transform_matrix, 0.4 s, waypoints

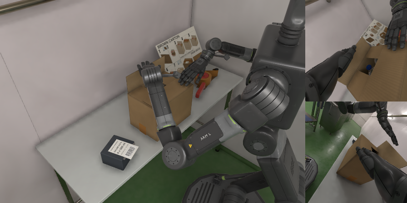R 331 -215 931, 8 20 -98, 32 92 22, 33, tips 56 103 74, 27 146 94, 4 157 97, -19 147 95, -40 123 85. L 480 1 1033, 21 -29 -93, -51 79 -36, 28, tips 56 -104 74, 26 -140 101, 4 -153 102, -17 -144 97, -40 -123 85. Base. Camera 40 843 1705, 35 -68 -64, -89 -45 -2
right matrix: -0.944 0.320 0.080 0.331 0.330 0.922 0.203 -0.215 -0.009 0.218 -0.976 0.931; gripper: 0.033; thumb: 0.056 0.103 0.074; index: 0.027 0.146 0.094; middle: 0.004 0.157 0.097; ring: -0.019 0.147 0.095; little: -0.040 0.123 0.085
left matrix: -0.837 -0.506 0.206 0.480 -0.547 0.786 -0.290 0.001 -0.015 -0.355 -0.935 1.033; gripper: 0.028; thumb: 0.056 -0.104 0.074; index: 0.026 -0.140 0.101; middle: 0.004 -0.153 0.102; ring: -0.017 -0.144 0.097; little: -0.040 -0.123 0.085
base: 0.000 0.000 0.000

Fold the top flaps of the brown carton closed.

right matrix: -0.946 0.317 0.061 0.330 0.323 0.931 0.168 -0.216 -0.003 0.179 -0.984 0.925; gripper: 0.018; thumb: 0.056 0.104 0.075; index: 0.027 0.140 0.100; middle: 0.005 0.150 0.107; ring: -0.017 0.142 0.101; little: -0.039 0.123 0.085
left matrix: -0.759 -0.649 0.041 0.517 -0.647 0.747 -0.152 -0.013 0.068 -0.142 -0.988 1.020; gripper: 0.029; index: 0.027 -0.143 0.098
